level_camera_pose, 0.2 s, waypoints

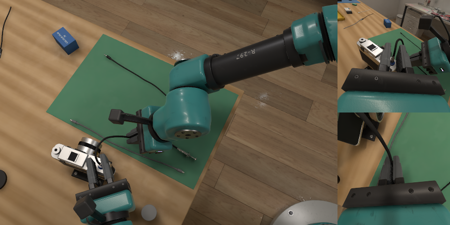R -77 666 204, -60 80 1, -12 -10 99, 3. L -139 576 123, -30 6 95, 95 1 30, 15. Camera 712, 0 93 38, 100 0 0
R481666301440580501488490599003 L465644281470506595595501530015

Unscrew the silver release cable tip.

R481666301440580501488490599000 L465644281494507600600501506015
